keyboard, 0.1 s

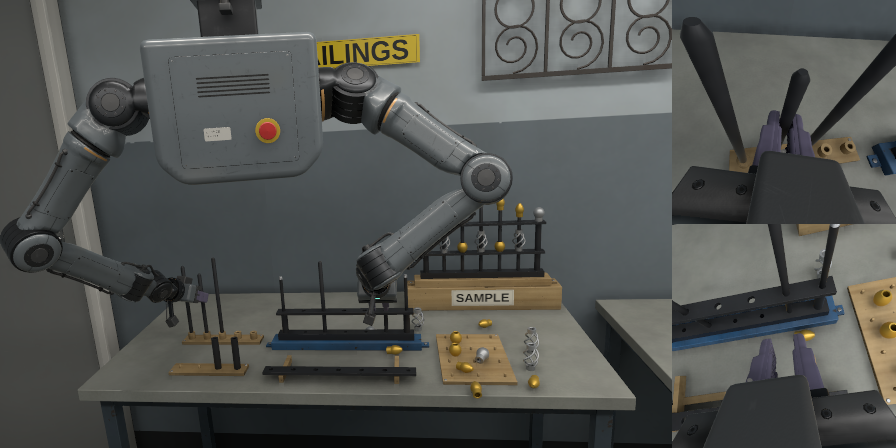R 82 531 1250, 9 70 71, 99 0 -12, 22. L -447 560 1456, 32 50 80, 93 0 -38, 11. Base. Camera 1468, -1 24 97, 100 6 0

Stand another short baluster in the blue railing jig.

L> r4 x11
